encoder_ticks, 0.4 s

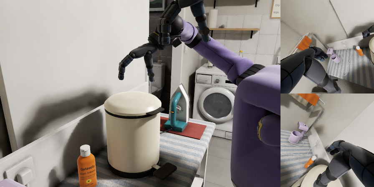R joints 152 58 -120 113 85 -70 58, 501 -300 394, 16 1 -99, 98 -8 15, 83, tips 17 -11 104, 26 92 107, 7 92 107. L joints 142 -7 -85 55 96 -99 63, 457 -74 530, 0 0 -100, -100 0 0, 83, tips 17 11 104, 26 -92 107, 7 -92 107. Torso joints 361. Camera 701 363 563, -29 -91 -31, -95 31 0
3772,2713,683,3335,3016,1246,2713,83,17,-11,104,26,92,107,7,92,107,3668,1963,1077,2671,3145,926,2767,83,17,11,104,26,-92,107,7,-92,107,361

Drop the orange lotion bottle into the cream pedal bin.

3799,2699,655,3336,3009,1248,2714,83,17,-11,104,26,92,107,7,92,107,3668,1962,1077,2669,3145,926,2766,83,17,11,104,26,-92,107,7,-92,107,360
